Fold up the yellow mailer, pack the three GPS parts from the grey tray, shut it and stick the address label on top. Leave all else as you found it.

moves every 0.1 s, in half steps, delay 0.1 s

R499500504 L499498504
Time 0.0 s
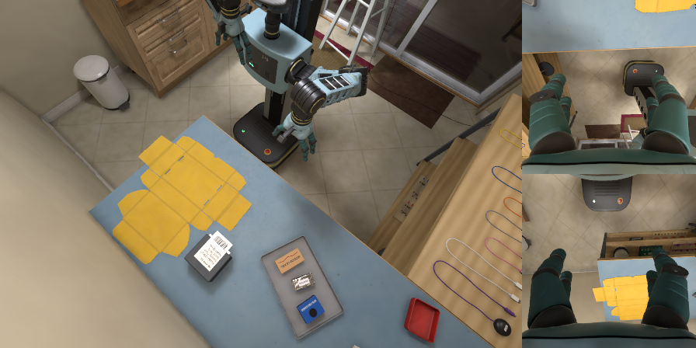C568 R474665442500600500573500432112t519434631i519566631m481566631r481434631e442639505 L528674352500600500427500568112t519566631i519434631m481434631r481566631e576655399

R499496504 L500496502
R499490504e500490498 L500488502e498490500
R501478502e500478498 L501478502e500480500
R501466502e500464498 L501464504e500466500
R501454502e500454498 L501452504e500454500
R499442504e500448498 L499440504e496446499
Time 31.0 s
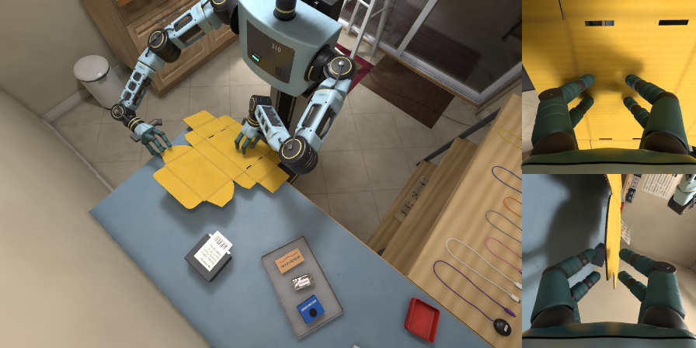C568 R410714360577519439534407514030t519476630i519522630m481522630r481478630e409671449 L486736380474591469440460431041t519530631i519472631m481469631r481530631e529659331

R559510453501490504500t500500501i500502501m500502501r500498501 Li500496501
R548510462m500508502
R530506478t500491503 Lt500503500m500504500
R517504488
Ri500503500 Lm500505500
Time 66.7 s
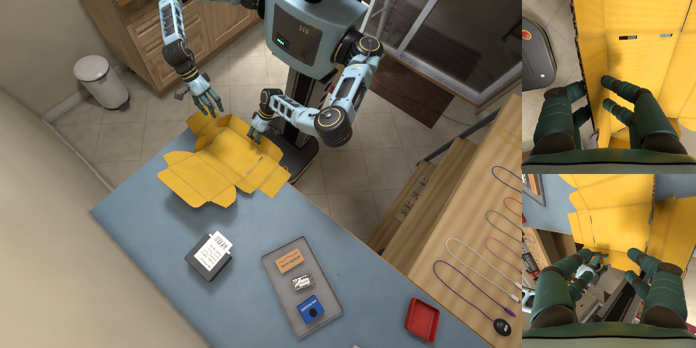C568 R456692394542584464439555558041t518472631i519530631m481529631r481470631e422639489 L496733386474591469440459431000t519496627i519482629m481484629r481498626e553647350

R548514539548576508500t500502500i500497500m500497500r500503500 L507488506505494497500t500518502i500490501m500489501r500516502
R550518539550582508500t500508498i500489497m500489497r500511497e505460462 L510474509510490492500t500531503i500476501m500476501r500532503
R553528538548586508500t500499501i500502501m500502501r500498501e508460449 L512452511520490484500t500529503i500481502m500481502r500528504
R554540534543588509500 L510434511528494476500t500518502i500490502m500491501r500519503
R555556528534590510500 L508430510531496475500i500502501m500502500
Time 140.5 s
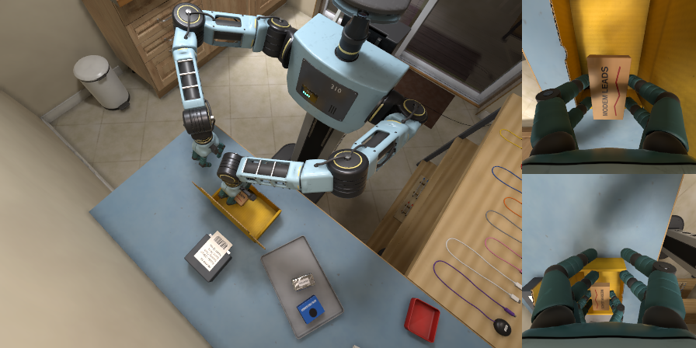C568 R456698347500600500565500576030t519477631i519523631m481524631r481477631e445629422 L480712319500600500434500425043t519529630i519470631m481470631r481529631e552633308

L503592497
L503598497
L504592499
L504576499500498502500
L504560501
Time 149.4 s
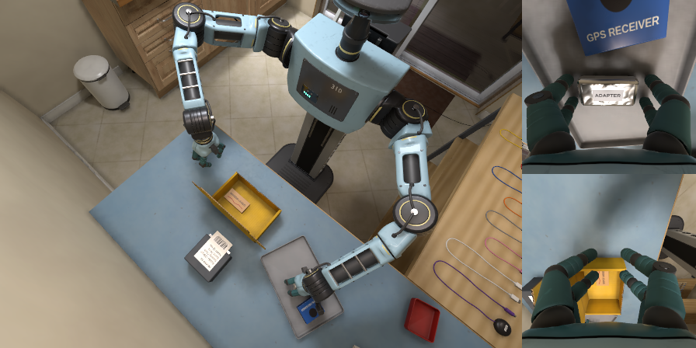C568 R456697347500600500565500576030t519477631i519523631m481524631r481477631e445629422 L542737245500600500405500468092t519554631i519446631m481446631r481554631e597646286

Lt500495500i500505500m500505500r500496500
Lt500495500i500505500m500505500r500495500
Li500505500m500505500
Lt500495500i500505500m500505500r500495500
Lt500495500i500505500m500505500r500495500
Lt499500500i500501500m500501500r500495500
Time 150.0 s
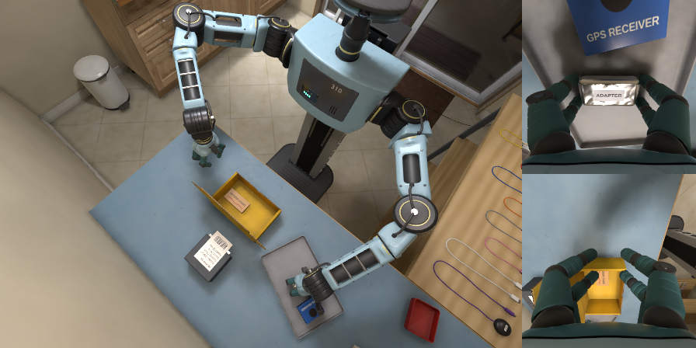C568 R456697347500600500565500576030t519477631i519523631m481524631r481477631e445629422 L542737245500600500405500468077t519546631i519453631m481453631r481547631e597646286

Lt500498500i500504500m500504500r500497500
Lt500494500i500511500m500511500r500491500
Lt500489500i500518500m500518500r500484500
Lt500488500i500519500m500519500r500482500
Lt500488500
Li500516499m500516499
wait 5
L501474502
L501448502e511472498
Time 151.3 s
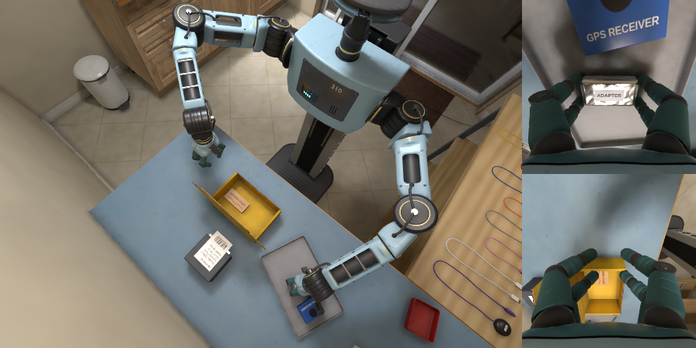C568 R456697347500600500565500576030t519477631i519523631m481524631r481477631e445629422 L542736245500600500405500468071t519544631i519457631m481457631r481544631e597646286

Re501500496 L501428502e515460499
L501418504
L498404516500498500500
L492394533500496500500
L482404566500490500500
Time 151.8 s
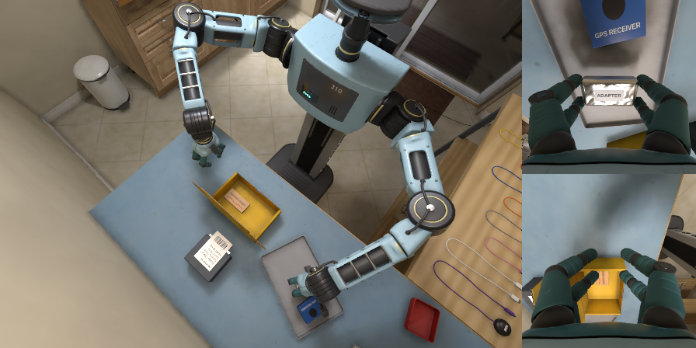C568 R456698347500600500565500576030t519477631i519523631m481524631r481477631e446629422 L542722246500600500405500468071t519544631i519457631m481457631r481544631e600639286

L470428596500484500500
L463456619502480499500
L454474629502478499500e488468505
L443486630502478500500e468472505
L432494627502478500500
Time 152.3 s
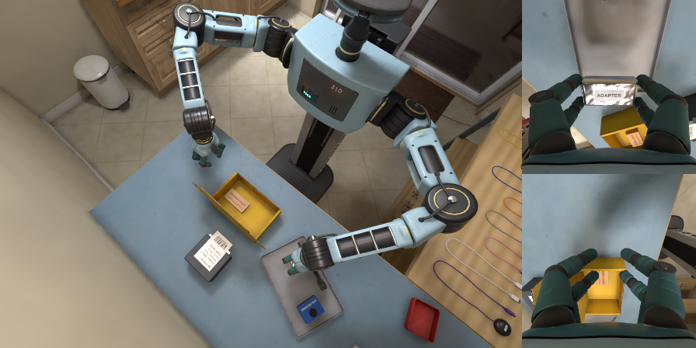C568 R456697347500600500565500576030t519477631i519523631m481524631r481477631e446629422 L535710265500600499410500457071t519544631i519457631m481457631r481544631e605630287

L419498620502478500500
L411500612502478500500
L403502604502478500500
L398504599502478500500
L394504596502478500500
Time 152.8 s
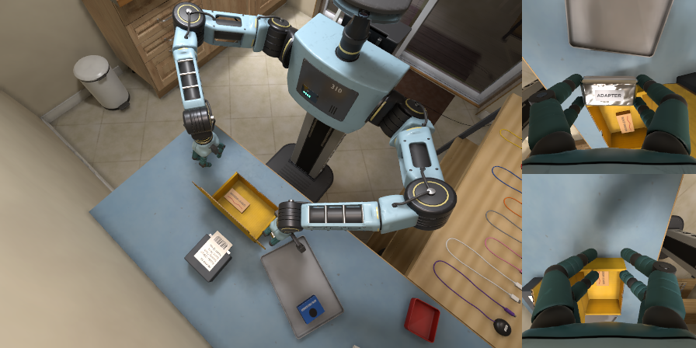C568 R456697347500600500565500576030t519477631i519523631m481524631r481477631e446628422 L518710287500600500417500444071t519544631i519457631m481457631r481544631e592627288

L392504595500478500500e385502540
L392502595500478502500
L393502593500478502500
L393504593500478502500
L395504592501478502500
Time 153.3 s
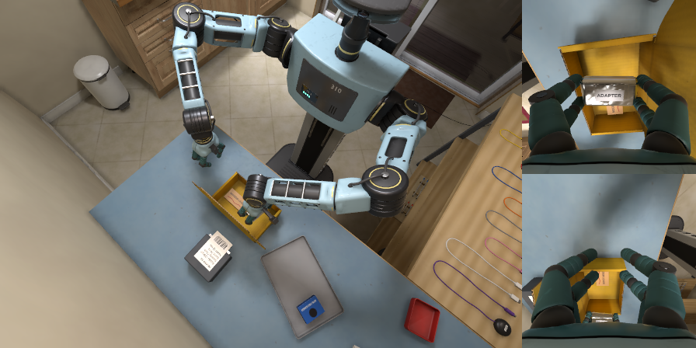C568 R456697347500600500565500576030t519477631i519523631m481524631r481477631e446628422 L497711305501600500427501432071t519544631i519457631m481457631r481544631e570628295

L408502581500480502500
L426502566500484502500
L452500544
hold
hold
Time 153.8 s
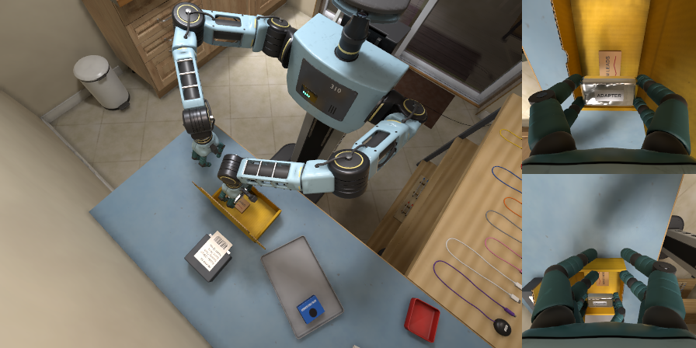C568 R456698348500600500565500576030t519477631i519523631m481524631r481477631e446628422 L480712318501600500435501424071t519544631i519457631m481457631r481544631e553632307

hold
L504498499501500502500
hold
hold
hold
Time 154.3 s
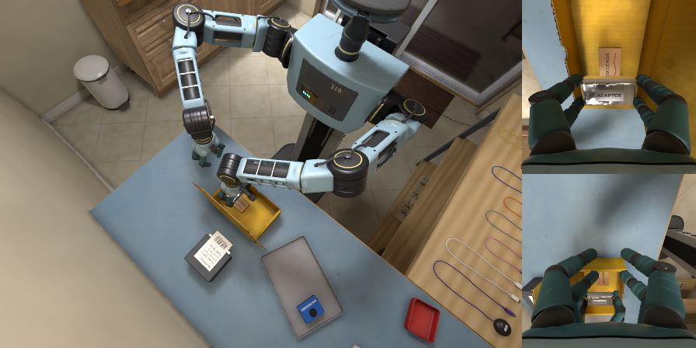C568 R456698348500600500565500576030t519477631i519523631m481524631r481477631e446629422 L480712319500600500435500424071t519544631i519457631m481457631r481544631e552632308

L502516500
L502536500
L502564500
L504582499
L504584501
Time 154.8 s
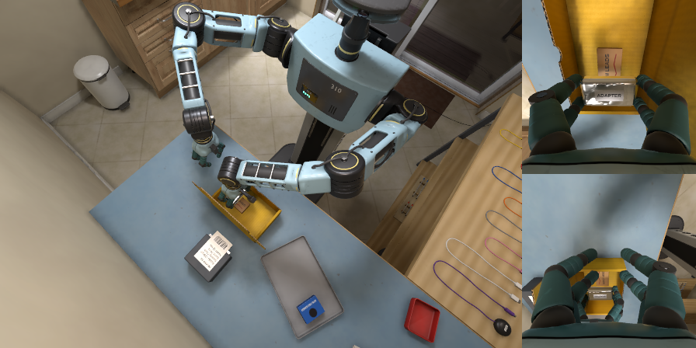C568 R456697348500600500565500576030t519477631i519523631m481524631r481477631e446629422 L480718319500600500435500424071t519544631i519457631m481457631r481544631e552635308

L504574501
L504560501
L504546501
L504530501
hold
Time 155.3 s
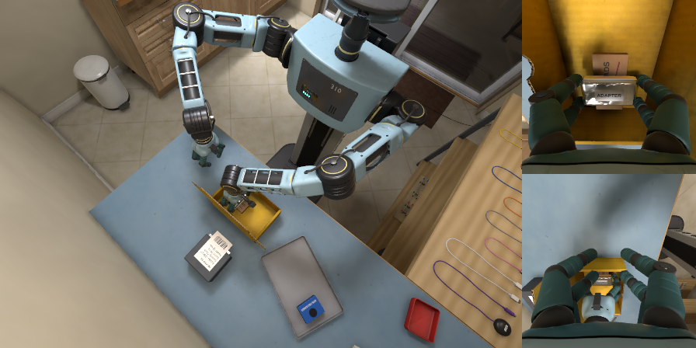C568 R456698348500600500565500576030t519477631i519523631m481524631r481477631e446629422 L480731319500600501435501424071t519544631i519457631m481457631r481544631e549644310

hold
hold
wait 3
L505498497
hold
hold
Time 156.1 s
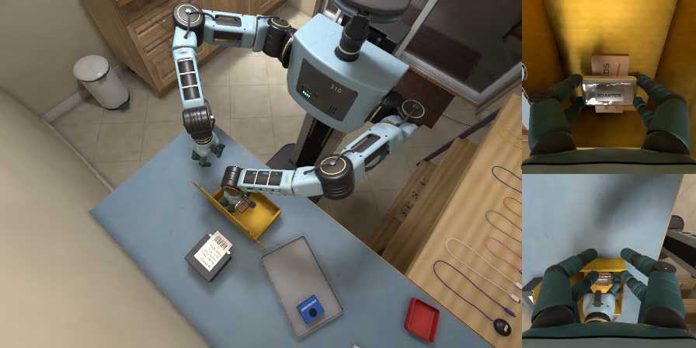C568 R456698348500600500565500576030t519477631i519523631m481524631r481477631e446629422 L480733318500600500435500424071t519544631i519457631m481457631r481544631e549645310

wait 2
Lt500495500i500508500m500508500r500492500
Lt500501500i500499500m500499500r500501500
Lt500502500i500498500m500498500r500502500
L504500501t500504500i500496500m500496500r500504500
Lt500510500i500490500m500490500r500510500
Lt500510500i500489500m500489500r500510500
Lt500506500i500493500m500493500r500506500
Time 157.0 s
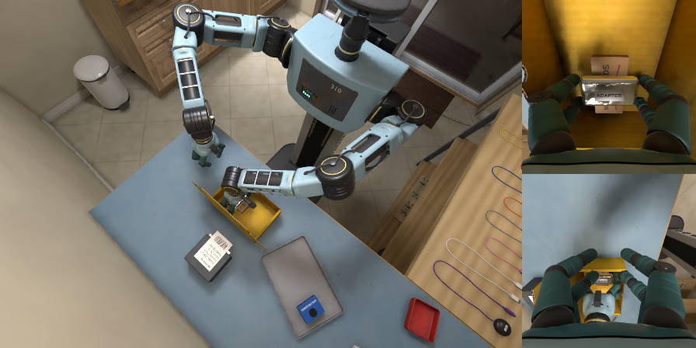C568 R456698348500600500565500576030t519477631i519523631m481524631r481477631e446629422 L480733318500600500435500424080t519549631i519452631m481452631r481549632e549645310

hold
hold
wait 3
L504484501
L504460501
L502440500
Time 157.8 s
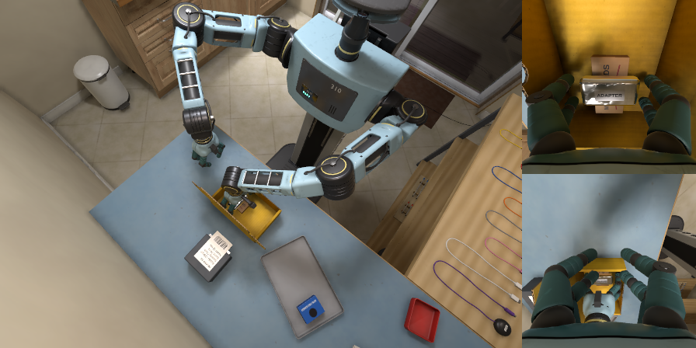C568 R456698348500600500565500576030t519477631i519523631m481524631r481477631e446629422 L480732318500600500435500424093t519555631i519445631m481445632r481555632e550645310

L502432500
L502434500
L504436501
L504448501
hold
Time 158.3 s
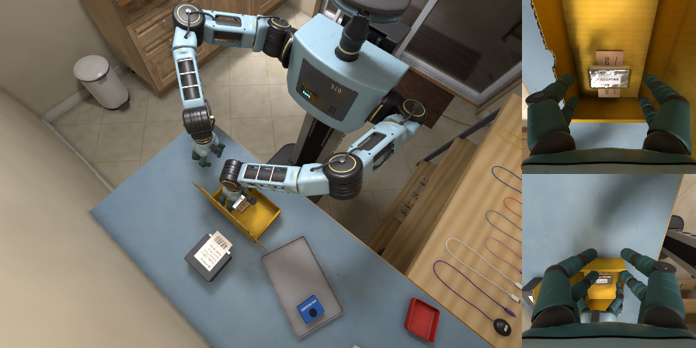C568 R456698348500600500565500576030t519477631i519523631m481524631r481477631e446629422 L480720318499600500435500424093t519555631i519445631m481445632r481555632e551638308

hold
hold
hold
L504498501
L507498498498500500500
L522494485t500495501i500507501m500506501r500494501
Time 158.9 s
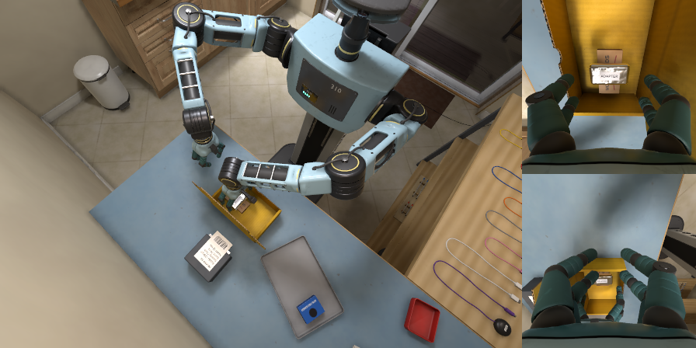C568 R456698348500600500565500576030t519477631i519523631m481524631r481477631e446629422 L480717318500600500435500424093t519555631i519445631m481445632r481555632e552635307

L543492465496504499500t500499500i500500499m500499500r500501500
L574490442497506497500t500495501i500508501m500508501r500492501e554470456
L597486423495510495500t500502499i500499499m500498499r500502499
L610484412495510495500t500501499i500498499m500499499r500501499
L617484407494510492500t500502499i500496499
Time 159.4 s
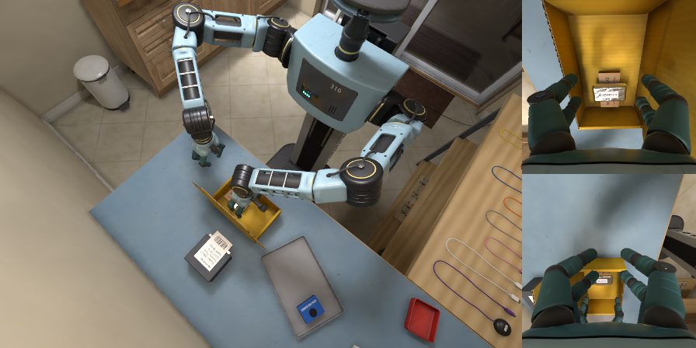C568 R456698347500600500565500576030t519477631i519523631m481524631r481477631e446628422 L491715309501600497432499426086t519552632i519450632m481449632r481551632e559631301

L618484405494510492500
L620484406494512492500i500499500
L620484404494512492500
L618484403494512492500
L615486400494510492500e606506472
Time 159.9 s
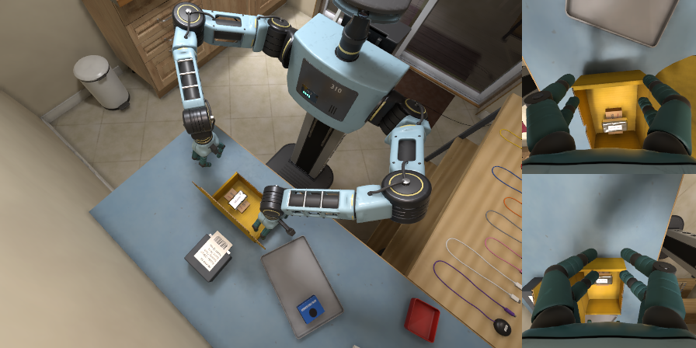C568 R456698347500600500565500576030t519477631i519523631m481524631r481477631e446628422 L514712290504600493427498432091t519553631i519446631m481447631r481553631e579625292

L608488395494510492500e603524476
L596492386492510492500e589534481
L586498375492512492500e567532488
L570504367492512492500e539524493
L559508360492512492500
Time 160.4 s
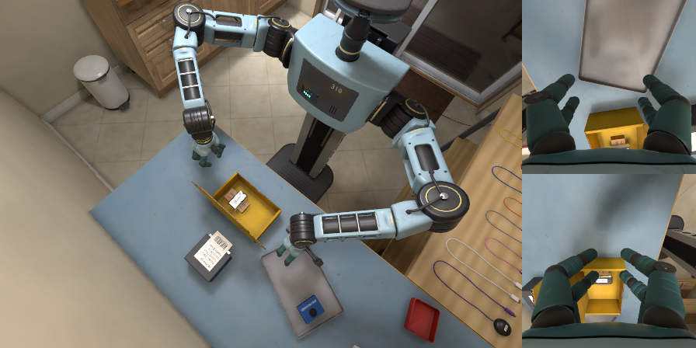C568 R456697347500600500565500576030t519477631i519523631m481524631r481477631e446628422 L533710268508599488422499438091t519553631i519446631m481447631r481553631e599629287

L547512357491512494500
L543514356491512494500
L540512353491510494500
L539512357491510494500
L535510375491510494500
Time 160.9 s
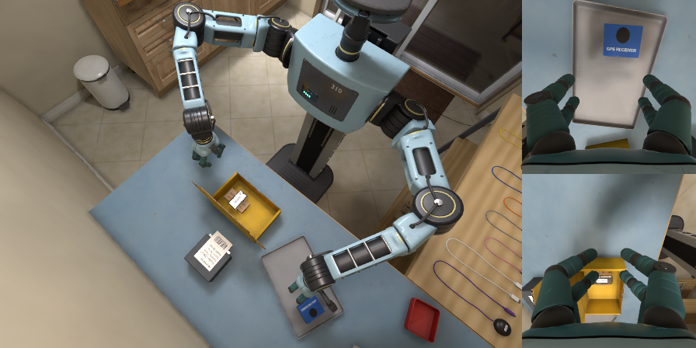C568 R456697347500600500565501576030t519477631i519523631m481524631r481477631e446628422 L543713240511598484417500444091t519553631i519446631m481447631r481553631e600633286

L529508400491508496500
L520504437
hold
L505498489
hold
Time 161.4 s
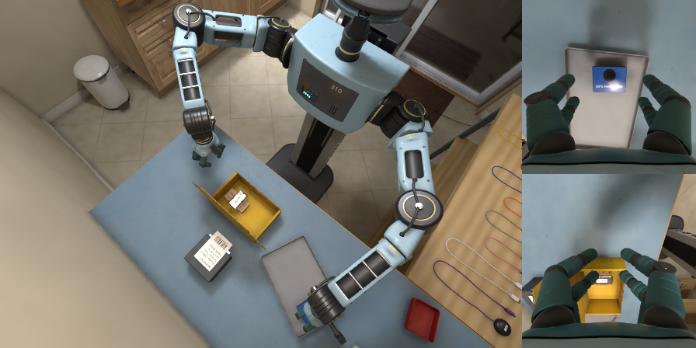C568 R456697347500600500565500576030t519477631i519523631m481524631r481477631e446628422 L547714224512597480415500447091t519553631i519446631m481447631r481553631e594639286

hold
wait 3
L499498504
hold
hold
hold
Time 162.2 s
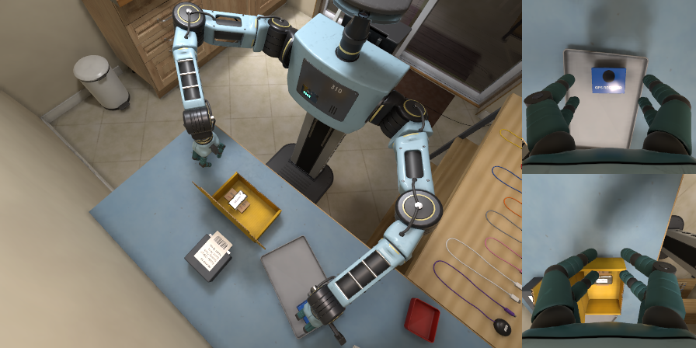C568 R456697347500600500565500576030t519477631i519523631m481524631r481477631e446628422 L547714223512597479415500447091t519553631i519446631m481447631r481553631e594639286

hold
L501516504500502500500
L501536504
L499562506
L499578506500502500500
L499578506
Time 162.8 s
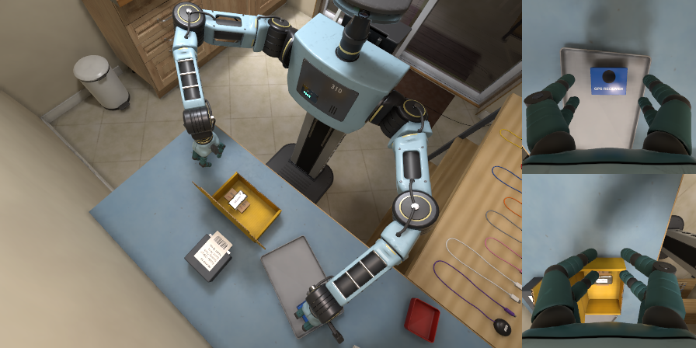C568 R456697347500600500565500576030t519477631i519523631m481524631r481477631e446628422 L547719224512597479415500448091t519553631i519446631m481447631r481553631e592641286

L501570504
L501560504
L501552502
L501536502
hold
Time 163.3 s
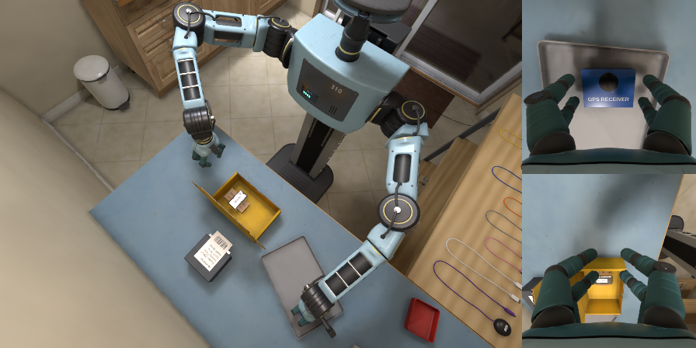C568 R456697347500600500565500576030t519477631i519523631m481524631r481477631e446628422 L547733224513597480414500449091t519553631i519446631m481447631r481553631e588650287

hold
hold
hold
L501500502t500494500i500506500m500505500r500495500
hold
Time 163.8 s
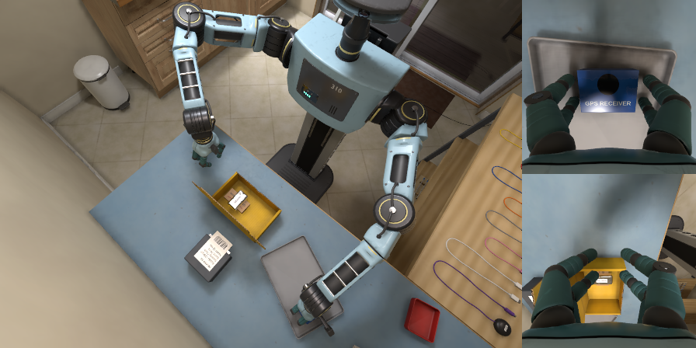C568 R456697347500600500565500576030t519477631i519523631m481524631r481477631e446628422 L546736224512597480414500449090t519553631i519446631m481447631r481553631e587651288

Lm500505500
Lt500494500i500506500m500506500r500494500
Lt500494500i500506500m500506500r500494500
Lt500494500i500506500m500506500r500494500
Lt500495500i500506500m500506500r500494500
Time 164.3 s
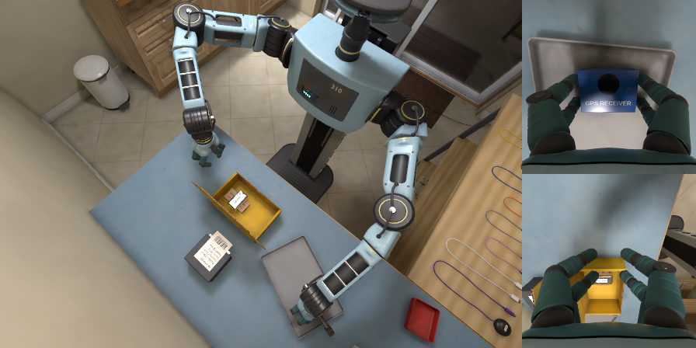C568 R456697347500600500565500576030t519477631i519523631m481524631r481477631e446628422 L546735224512597480414500449073t519544631i519455631m481452631r481548631e587651288

Lt500499500i500501500m500506500r500493500
Lm500507500
Lm500507501r500493501
Lm500501501r500493501
Lt500495501i500508501m500508501r500492501
Lt500487499i500519499m500519499r500482499
Lt500481498i500529497m500530496r500472496
Lt500480497i500530495m500531495r500470495
Li500530495m500531495
hold
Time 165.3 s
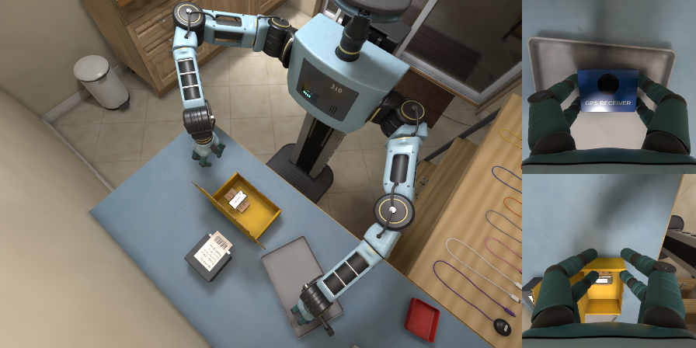C568 R456697347500600500565500576030t519477631i519523631m481524631r481477631e446628422 L546735224512597480414500449069t519541631i519456631m481456631r481542631e587651288

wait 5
L501476502
L501452502
L502426500
L502414507
L499398522e528436495
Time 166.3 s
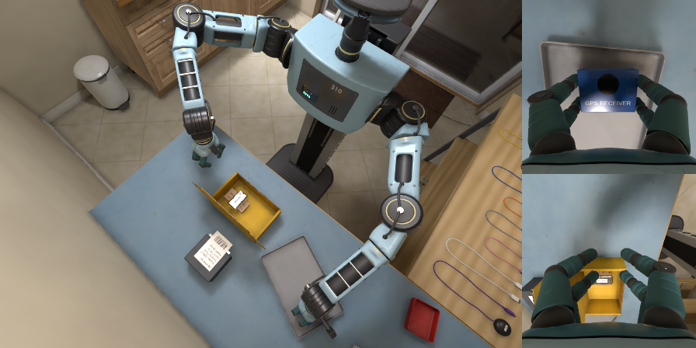C568 R456698347500600500565500576030t519477631i519523631m481524631r481477631e446628422 L546729224512597479414500449069t519541631i519456631m481456631r481542631e589648287

L491392545500496500500
L482406580500492500500
L474434613500488500500
L469464636502486499500e530468503
L464482648502486499500e518484502
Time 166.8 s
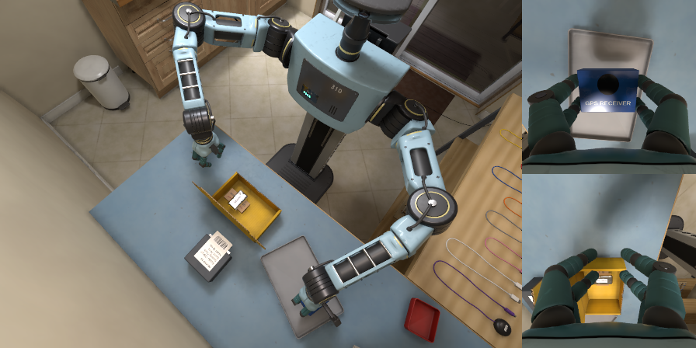C568 R456697347500600500565500576030t519477631i519523631m481524631r481477631e446628422 L543711236513597479416499445069t519541631i519456631m481456631r481542631e598634286

L463490650502486499500e504492501
L460494649502486500500e485486503
L452496647502484500500e464488504
L442498644502484500500
L427498637502484499500
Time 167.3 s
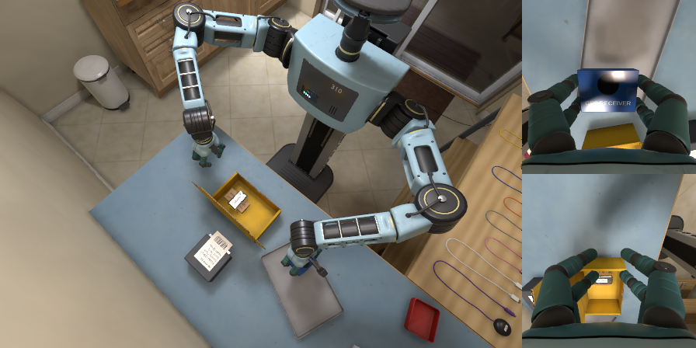C568 R456697347500600500565500576030t519477631i519523631m481524631r481477631e446629422 L535710264514597480422499437069t519541631i519456631m481456631r481542631e599631287

L413500627502484499500
L399502617502484499500
L389504609502484500500
L384504603502486500500
L387504600501486502500
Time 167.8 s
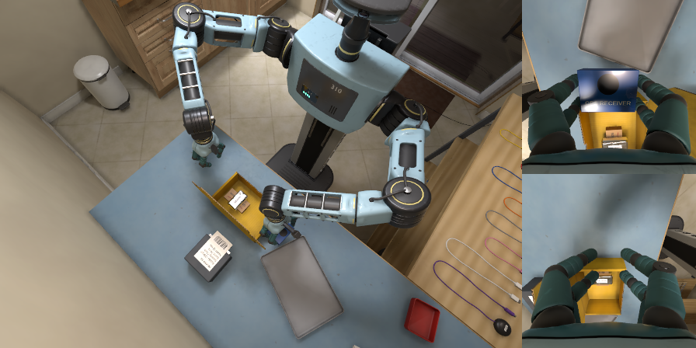C568 R456697347500600500565500576030t519477631i519523631m481524631r481477631e446629422 L517710288518597482430500429069t519541631i519456631m481456631r481542631e581631290

L400504589501488502500
L420502573500490502500e413514551
L449502547500494502500
L473500524
hold
